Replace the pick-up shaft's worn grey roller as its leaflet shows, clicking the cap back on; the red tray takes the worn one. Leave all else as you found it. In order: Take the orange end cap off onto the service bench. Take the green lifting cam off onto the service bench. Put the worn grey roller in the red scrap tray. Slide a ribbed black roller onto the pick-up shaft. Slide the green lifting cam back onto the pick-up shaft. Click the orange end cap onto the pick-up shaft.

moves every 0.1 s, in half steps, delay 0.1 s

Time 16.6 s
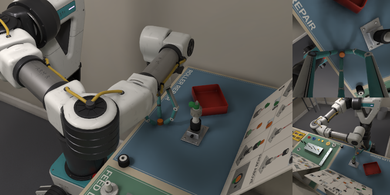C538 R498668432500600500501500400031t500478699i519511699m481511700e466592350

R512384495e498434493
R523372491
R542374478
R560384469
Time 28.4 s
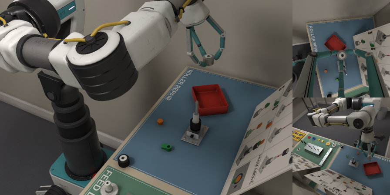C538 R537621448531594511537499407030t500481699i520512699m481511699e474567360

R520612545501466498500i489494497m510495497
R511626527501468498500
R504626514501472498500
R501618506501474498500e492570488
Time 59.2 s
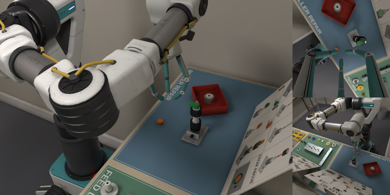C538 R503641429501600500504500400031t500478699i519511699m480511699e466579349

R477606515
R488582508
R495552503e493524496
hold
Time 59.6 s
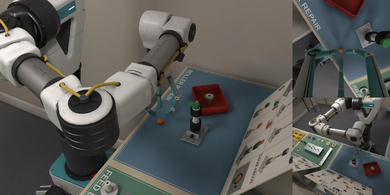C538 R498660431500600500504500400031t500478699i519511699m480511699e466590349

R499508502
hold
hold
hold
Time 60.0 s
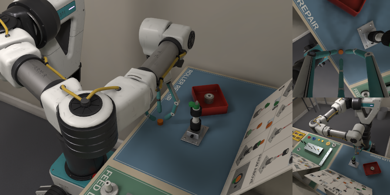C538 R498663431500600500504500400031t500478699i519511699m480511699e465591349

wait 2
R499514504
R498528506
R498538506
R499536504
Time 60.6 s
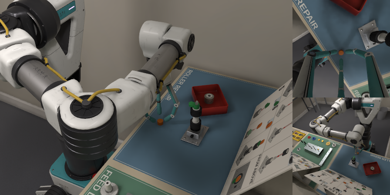C538 R498666432500600500504500400031t500478699i519511699m480511699e465592349

R499524504
R497512503
hold
Rt500501500i499499500m502499500
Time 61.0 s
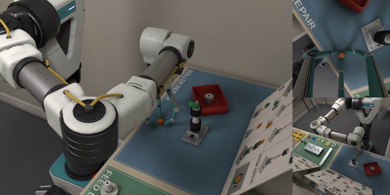C538 R498670432500600500504500400031t500478699i519511699m480511699e465595350

Rt500504500i497498500m504498500
Rm504498500
Rt500504500i497498500m504498500
Rt500504500i497498500m504498500
Ri497498500m504498500
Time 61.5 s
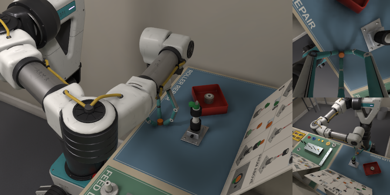C538 R498670432500600500504500400023t500482699i516509699m484509699e465595349

Rt500504500i497498500m504498500
Rt500504500i496498500m504498500
Rt500499500i499500500m501499499
Rt500503499i494497498m507496498
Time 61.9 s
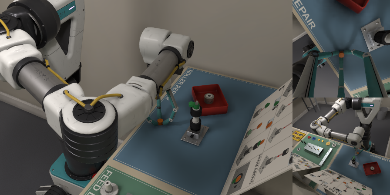C538 R498670432500600500504500400017t500486699i514508700m488507700e465595349

Rt500507497i489494495m512493495
Rt500511496i487492494m514493494
Rm513493495
Rt500509497
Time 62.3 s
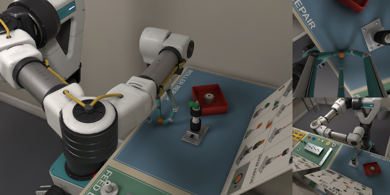C538 R498670432500600500504500400014t500487698i513507699m489506699e465595349

Ri487493495
hold
hold
R500480503
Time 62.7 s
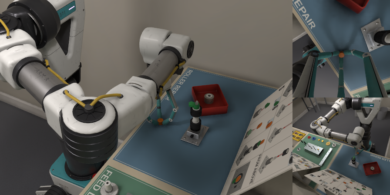C538 R498670432500600500504500400014t500487698i513507699m489506699e465595349

R500460503
R503426500
R504402498
R514382496
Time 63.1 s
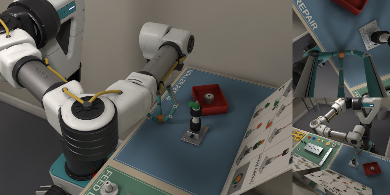C538 R498665432500600500504500400014t500487698i513507699m489506699e465592349

R521376491
R537378484
R552386476
R572406464i488492495m513494495
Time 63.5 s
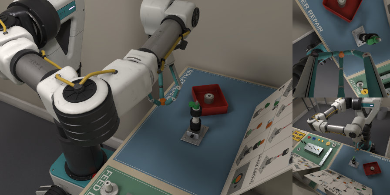C538 R501645430500600500504500400014t500487698i513507699m489506699e466582349

R587430455
R596460450
R594486453
R571506465e505500504
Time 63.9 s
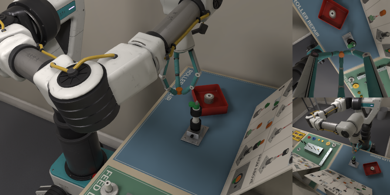C538 R515632423500600501504501400014t500487698i513507699m489506699e467575350

R544518479
R521516491
R507508498
hold
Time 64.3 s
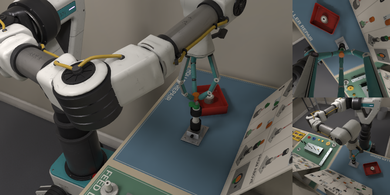C538 R524634418499600500504500400014t500487698i513507699m490506699e468575351

hold
hold
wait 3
R500500503
R500504503
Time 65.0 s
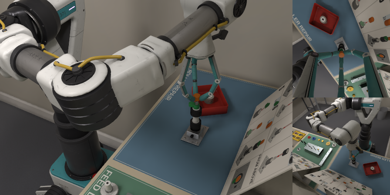C538 R525634418500600500504500400014t500487698i513507699m489506699e468576351

R499510504
R497512503
R497512503
R499510502
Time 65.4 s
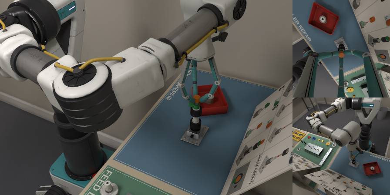C538 R525636418500600500504500400014t500487698i513507699m489506699e468576351

R499510502
R500510503
R500510503
R499510504
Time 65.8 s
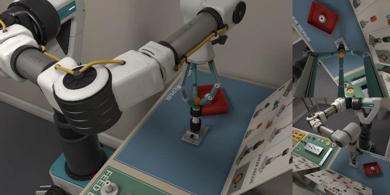C538 R525638417500600500504500400014t500487698i513507699m490506699e467577351

R497512503
R497514503
R499514502
hold
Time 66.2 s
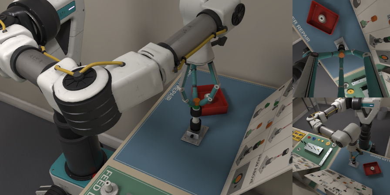C538 R525639418500600500504500400013t500487698i513507698m490506699e467578351

hold
R500506503
R500502503
R500498503
R500494503
R500492503
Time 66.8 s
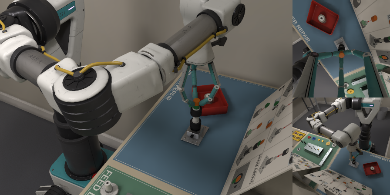C538 R525639418500600500504500400013t500487698i513507698m490506698e467578351

R500488503
Rt501508498i486493496
hold
hold
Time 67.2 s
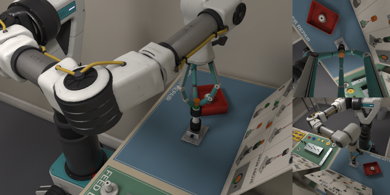C538 R525638417500600500504500400014t500487698i513507699m489506699e468578351

R497492503
hold
hold
R497498503i486492494
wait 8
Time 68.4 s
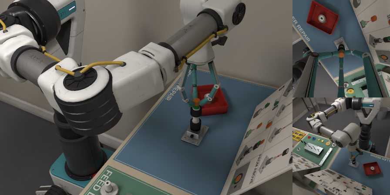C538 R525639417500600500504500400014t500487699i513507699m490506699e467578351

hold
Rt501508497m512494495
hold
Rt501507498i489494496m509495497
Rt500502499i496498498m504498499
Rt500499500i501500500m499500500
Rt500499500i501500500m499501500
Rt500498500i501501500m498501500
Rt500498500i501501500m498501500
Rt500495500i504502500m495503500
Ri503502500m495503500
Rt500496501m496502500
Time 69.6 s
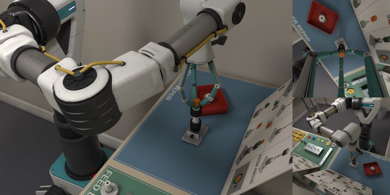C538 R524638418500600500504500400024t500482699i517509700m485509699e467578351

Rm498501500
Rt500497501i502501500m497501500
R500480503t500492500i506504500m493504500
R497458503500500497500t500487500i511507500m489507500
R492428504499500489500t500486500i512507500m488507500
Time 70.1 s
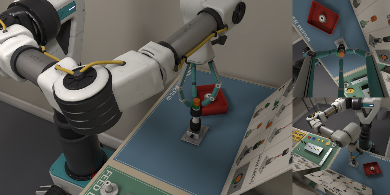C538 R525637418500600500504500400038t500474700i522513700m478513699e467578351

R479410503500500479500
R452400504499500470500
R425400502498500465500
R405412504498500465500
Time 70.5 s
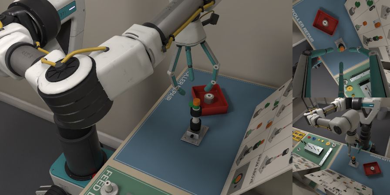C538 R521623418513599500504499400061t500463700i532518700m468518699e464571348

R398428503500500466500
R412448505499500473500
R434464504500500482500
R462478505
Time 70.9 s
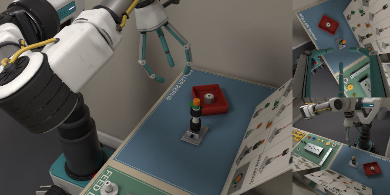C538 R507611418532595499503498400061t500463700i532519700m468519699e452565340

hold
hold
hold
hold
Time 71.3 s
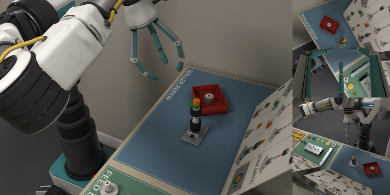C538 R504609418534594499503498400061t500463700i532519700m468519699e449563339

hold
hold
hold
hold
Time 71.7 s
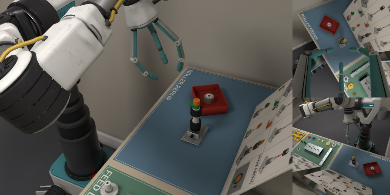C538 R504609418534594499503498400061t500463700i532519700m468519699e449563339

hold
hold
hold
hold
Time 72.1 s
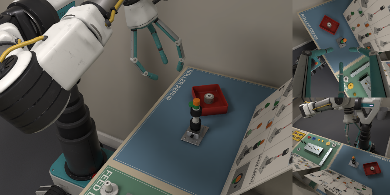C538 R504609418534594499503498400061t500463700i532519700m468519699e449563339

done
